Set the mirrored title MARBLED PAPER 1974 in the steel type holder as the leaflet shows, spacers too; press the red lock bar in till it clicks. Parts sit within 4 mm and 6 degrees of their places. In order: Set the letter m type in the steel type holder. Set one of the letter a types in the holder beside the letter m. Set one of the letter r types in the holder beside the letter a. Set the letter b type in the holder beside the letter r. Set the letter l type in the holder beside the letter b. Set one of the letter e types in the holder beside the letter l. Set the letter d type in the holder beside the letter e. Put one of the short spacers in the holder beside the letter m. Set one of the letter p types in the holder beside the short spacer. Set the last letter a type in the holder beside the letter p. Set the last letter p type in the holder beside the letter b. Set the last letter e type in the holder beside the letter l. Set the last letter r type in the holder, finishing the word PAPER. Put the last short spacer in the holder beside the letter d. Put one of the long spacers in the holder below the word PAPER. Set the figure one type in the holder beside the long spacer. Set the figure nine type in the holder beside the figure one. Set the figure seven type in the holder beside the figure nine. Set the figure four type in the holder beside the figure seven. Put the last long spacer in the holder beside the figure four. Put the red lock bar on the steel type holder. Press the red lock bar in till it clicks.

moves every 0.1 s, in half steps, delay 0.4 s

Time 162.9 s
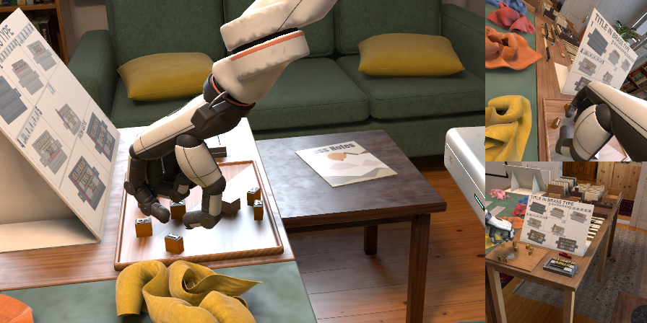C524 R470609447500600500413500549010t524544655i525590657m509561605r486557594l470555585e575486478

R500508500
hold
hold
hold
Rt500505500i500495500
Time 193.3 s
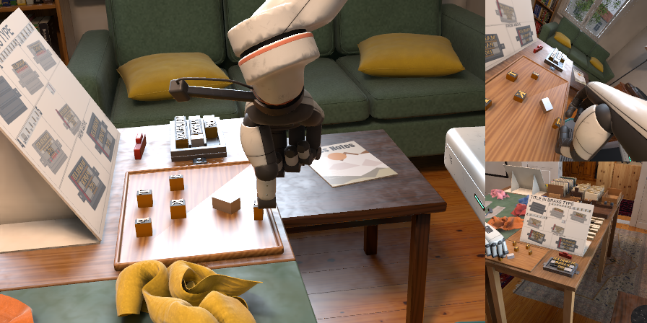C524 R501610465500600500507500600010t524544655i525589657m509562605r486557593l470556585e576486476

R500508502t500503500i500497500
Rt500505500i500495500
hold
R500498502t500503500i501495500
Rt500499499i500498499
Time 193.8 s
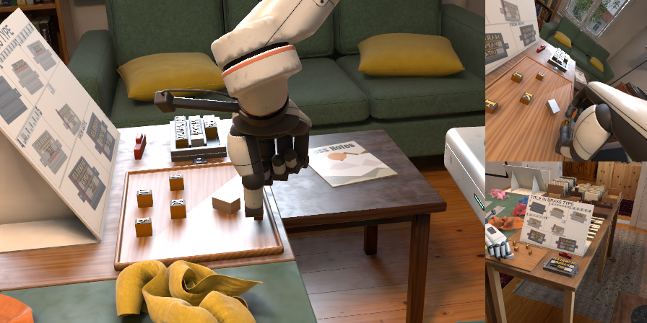C524 R496613465500600500508500600010t524544655i525589657m509562605r486557593l470556585e572489475

Rt501502498i501496498m500500498r500500498l500500498
Rt501505497i501494496m500500495r500500496l501500496
Rt501506497i501494497r500500496
R502496502t501508497i501493497m500500495r500500496l501501496
R502480502m500500496r500500496l501501496
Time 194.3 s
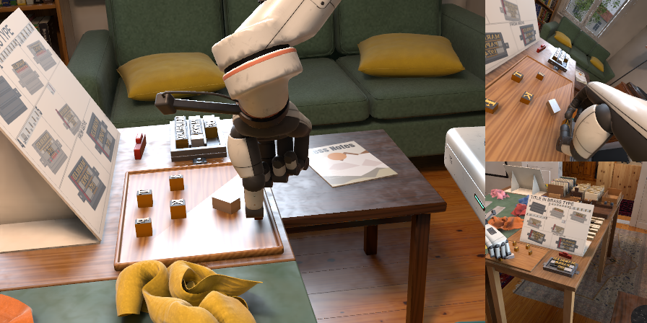C524 R496614465500600500508500600005t524547655i525585657m509562605r486557593l470556585e571489475

R501464504500498500500m500500496r500500496
R498454511498494500500m500500496r500501496l500501497
R496456521496488501500m500500496r499501496l500501497
R493464538494476499500m500500496r499501496l500501497
R489478555494464499500m500500496r499501496l500501497
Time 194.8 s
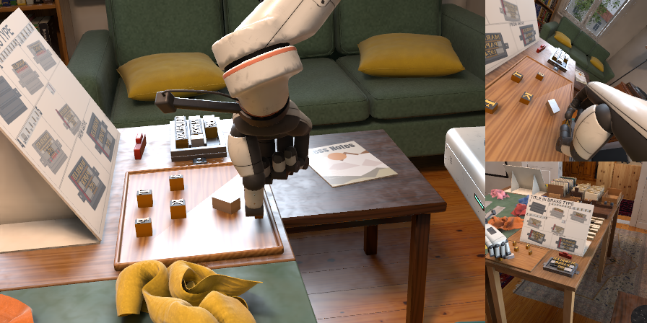C524 R496612465500600500508500600005t525547655i525585656m509562598r486557588l470557579e572489475

R482488571492454500500
R480492582492446500500m500501497r500502498l500501498
R480496584492444500500
R478498584492444500500
R476498584494444499500m500501500r499502499
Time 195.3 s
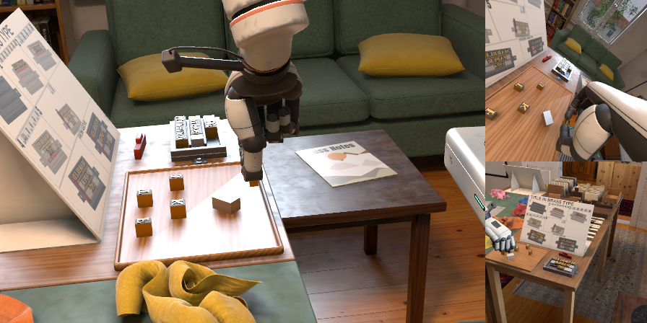C524 R494603473500600496490504599005t525547655i525585657m509562592r486558582l469558574e581483483

R476498584494444499500
R479498578496448499500
R483498569498454498500
R484498562498458500500
R483498556498462500500
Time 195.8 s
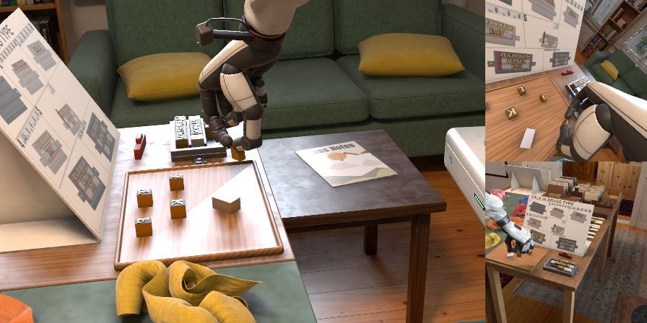C524 R488602495508599489441514580006t525547655i525585657m509563589r486560580l469559573e592478495

R484498552498466500500
R486498552500466500500
R486500552500466500500
R486500550498466502500
R486502550498464500500
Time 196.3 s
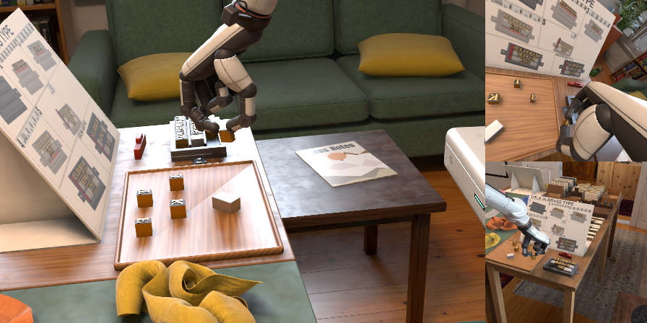C524 R483602513515598490413518546006t525547655i525585657m509564589r485561579l469559572e592478501

R486504552500464500500
R486508550500464500500
R490508543500468502500
R493508534500476502500
R496506521500486500500
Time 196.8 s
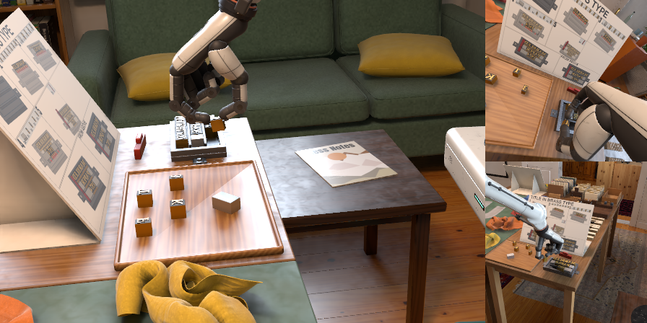C524 R479602529519598496403519512006t525547655i525585657m509564589r485561579l469559572e584481508

R498502511500492500500
R503500504
R502498502500500502500
R502498500
hold
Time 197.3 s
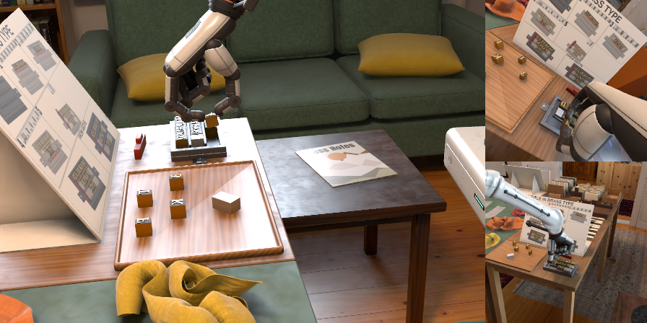C524 R476605538519598500402519490006t525547655i525585657m509564589r485561579l469559572e578483513

hold
hold
hold
R504498497
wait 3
R500508500500502500500
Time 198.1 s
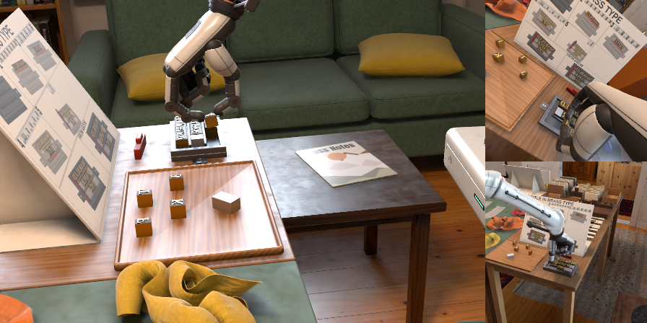C524 R476605538519598500402519489006t525547655i525585657m509564589r485561579l469559572e578483513

R500518502500504500500
R500522502
R500516500
R502508500500500508500
R504502501498500519500
